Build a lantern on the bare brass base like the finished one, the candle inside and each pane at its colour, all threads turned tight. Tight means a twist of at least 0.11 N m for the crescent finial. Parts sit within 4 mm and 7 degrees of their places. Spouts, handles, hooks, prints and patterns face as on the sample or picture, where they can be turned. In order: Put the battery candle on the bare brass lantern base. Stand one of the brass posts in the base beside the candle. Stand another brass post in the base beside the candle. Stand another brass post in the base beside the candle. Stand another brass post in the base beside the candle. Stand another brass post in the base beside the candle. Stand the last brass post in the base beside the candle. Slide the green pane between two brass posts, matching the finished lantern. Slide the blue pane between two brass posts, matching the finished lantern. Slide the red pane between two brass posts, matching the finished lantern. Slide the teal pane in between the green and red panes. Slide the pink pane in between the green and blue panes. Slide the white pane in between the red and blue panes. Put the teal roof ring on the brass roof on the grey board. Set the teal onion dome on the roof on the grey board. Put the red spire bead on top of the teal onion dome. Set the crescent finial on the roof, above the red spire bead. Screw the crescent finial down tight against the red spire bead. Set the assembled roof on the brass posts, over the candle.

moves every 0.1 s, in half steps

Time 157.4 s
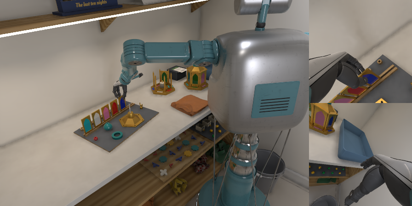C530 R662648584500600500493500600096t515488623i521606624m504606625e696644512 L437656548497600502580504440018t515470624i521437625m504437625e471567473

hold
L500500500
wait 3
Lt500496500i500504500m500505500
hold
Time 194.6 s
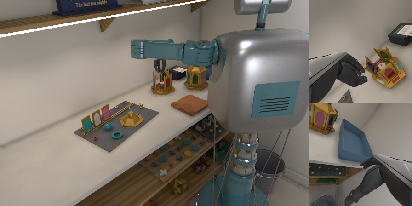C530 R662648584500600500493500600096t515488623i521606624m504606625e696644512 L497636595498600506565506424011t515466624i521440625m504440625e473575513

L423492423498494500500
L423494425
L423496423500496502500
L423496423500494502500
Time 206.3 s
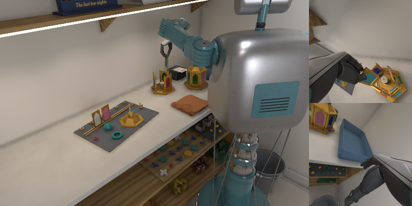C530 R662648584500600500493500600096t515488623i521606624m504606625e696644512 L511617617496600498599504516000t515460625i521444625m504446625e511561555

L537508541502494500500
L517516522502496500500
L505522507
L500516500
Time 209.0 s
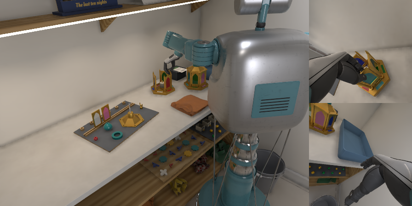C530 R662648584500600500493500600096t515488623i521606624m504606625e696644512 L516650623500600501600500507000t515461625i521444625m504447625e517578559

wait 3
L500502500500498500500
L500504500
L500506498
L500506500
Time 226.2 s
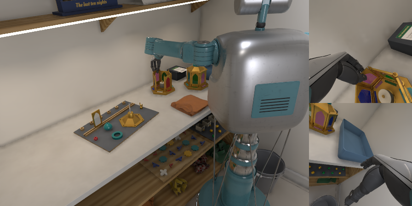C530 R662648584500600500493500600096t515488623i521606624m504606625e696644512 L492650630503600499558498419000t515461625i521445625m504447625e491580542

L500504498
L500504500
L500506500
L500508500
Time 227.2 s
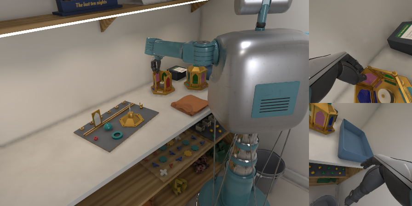C530 R662648584500600500493500600096t515488623i521606624m504606625e696644512 L492651630503600499558498418000t515461624i520445625m505447625e491581542

L500494500
hold
hold
hold
hold
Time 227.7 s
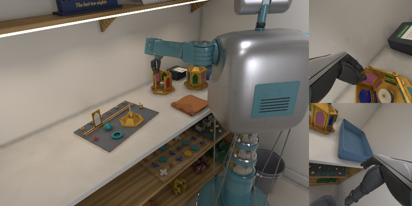C530 R662648584500600500493500600096t515488623i521606624m504606625e696644512 L492650630503600499558498418000t515461624i520445625m505447625e490580541

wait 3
L498500500
L498502500500502500500
L498504500
L498504500
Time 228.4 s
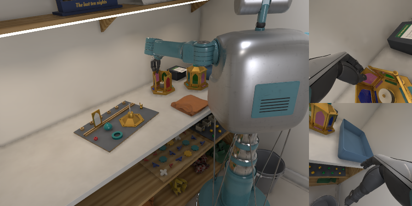C530 R662648584500600500493500600096t515488623i521606624m504606625e696644512 L492650630503600499557498418000t515461624i520445625m505447625e490580541

L500506500
L500506500t498490497m500506497
L500504500
hold
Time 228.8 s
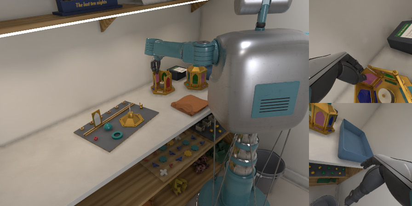C530 R662648584500600500493500600096t515488623i521606624m504606625e696644512 L492651630503600499557498418000t515461625i520445625m505447625e490581541

hold
L502504500
L504508501500500502500
L504508501499500504500
L504508501499500504500
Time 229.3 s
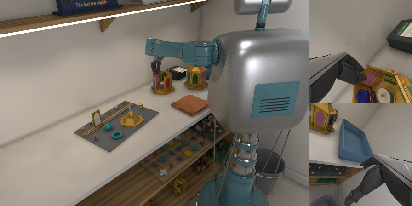C530 R662648584500600500493500600096t515488623i521606624m504606625e696644512 L492653630501600499557499418000t515461625i520445625m505447625e491582542

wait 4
Lt499492497i500504499m500505498
Lt500497499i500501499m500502499
Lt500501500i500499500m500499500
Lt500501500i500499500
Lt500502500i500498500m500498500
Lt500502500i500497500m500497500
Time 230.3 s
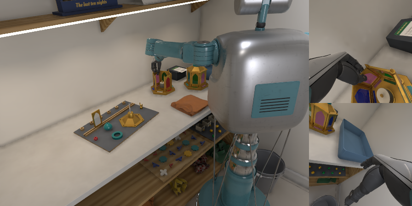C530 R662648584500600500493500600096t515488623i521606624m504606625e696644512 L493653630500600499557499418004t515463625i521443625m504445625e491582542

Lt500504500i500496500m500495500
Lt500504500
Li500499500
Lt500501499
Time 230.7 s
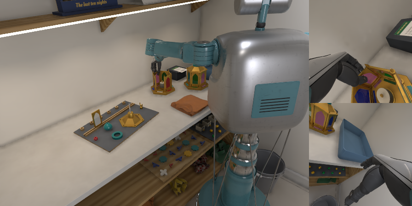C530 R662648584500600500493500600096t515488623i521606624m504606625e696644512 L493653630500600499557499418012t515467625i521440625m504441625e491582542

hold
Lt500499500
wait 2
L500492500
L500482500
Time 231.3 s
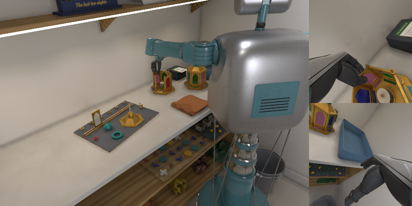C530 R662648584500600500493500600096t515488623i521606624m504606625e696644512 L493652630500600499557499418011t515466625i521440625m504440625e491582542

L500476500
L500472500
L500464500
L498460498
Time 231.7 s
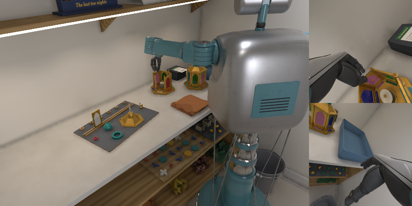C530 R662648584500600500493500600096t515488623i521606624m504606625e696644512 L493647630500600499557499418011t515466625i521440625m504440625e490579541

L493458489
L483460476500498500500e479472477
L464466451500496500500e462476453
L449476427500494500500e449488431
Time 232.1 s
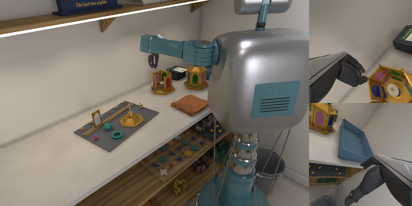C530 R662648584500600500493500600096t515488623i521606624m504606625e696644512 L487638622500600499559499419011t515466625i521440625m504440625e485574535

L441484416500492500500e446496416
L437488411500494502500e451500411
L437490411500494502500e458502406
L437494409500494500500
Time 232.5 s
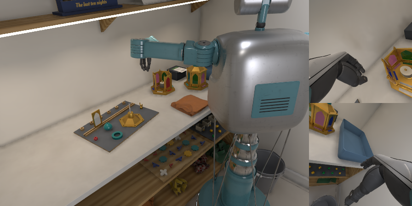C530 R662648584500600500493500600096t515488623i521606624m504606625e696644512 L475635606499600500562501422011t515466625i521440625m504440625e474574516

L437496411500492500500
L437498411500492500500
L437498411500494500500
L437498411500494500500
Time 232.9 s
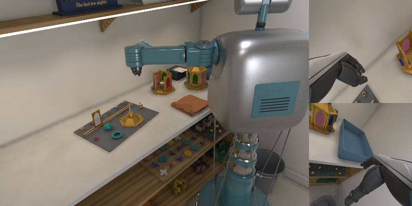C530 R662648584500600500493500600096t515488623i521606624m504606625e696644512 L460634584499600501567501426011t515466625i521440625m504440625e469577495

L437498409500494500500
L437500409498494500500e508518412
L437502411500494500500e513522417
L437504411500492500500e516522421
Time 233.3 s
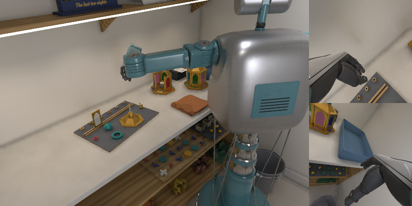C530 R662648584500600500493500600096t515488623i521606624m504606625e696644512 L446634564499600501570501429011t515466625i521440625m504440625e471581475

L437504411500492502500
L437504411500494502500
L437506411500494500500
L435508411500492500500
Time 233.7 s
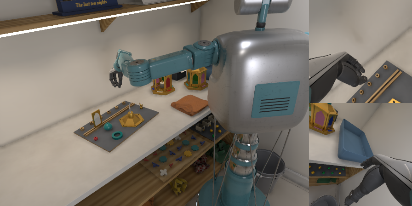C530 R662648584500600500493500600096t515488623i521606624m504606625e696644512 L432635544498600501574502432011t515466625i521440625m504440625e475583460

L435508411500492502500e525510451
L437508411500494502500e524512455
L439512411500494500500e521510464
L439514411500494500500e518506470
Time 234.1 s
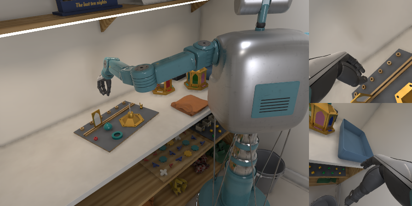C530 R662648584500600500493500600096t515488623i521606624m504606625e696644512 L419638525498600501577502436011t515466625i521440625m504440625e480585451

L439518413500494502500e515508478
L441522416500492502500
L452528433
L468534453500496500500
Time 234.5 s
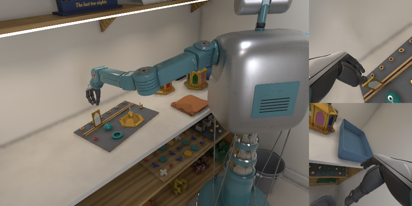C530 R662648584500600500493500600096t515488623i521606624m504606625e696644512 L407643509497600502579503439011t515466625i521440625m504440625e483587447

L483534476
L495526493
L500514502
hold
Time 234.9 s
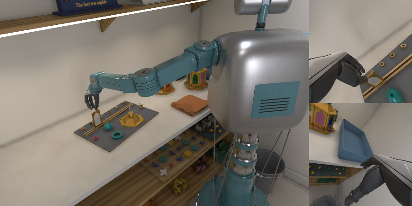C530 R662648584500600500493500600096t515488623i521606624m504606625e696644512 L406648507497600501580503440011t515466625i521440625m504440625e483589448

L500500500
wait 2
L500508500t500503499i501497500m500496500
L500518500502500500500
L500530500t500503500
